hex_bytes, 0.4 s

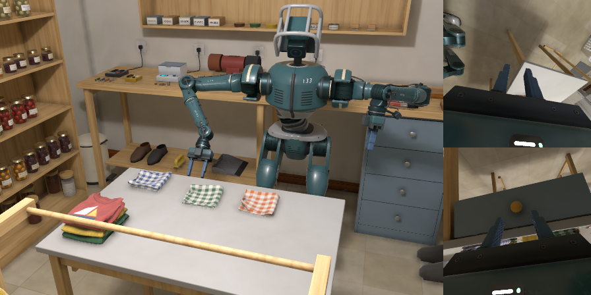R -138 889 1680, -23 68 -70, 95 0 -30, 55. L 560 673 1479, -16 96 -22, -12 -24 -96, 29. Base. Camera 1661, -1 41 91, 100 2 0

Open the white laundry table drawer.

8127F48407FE7E57FF800800800800800800800BCA800800800
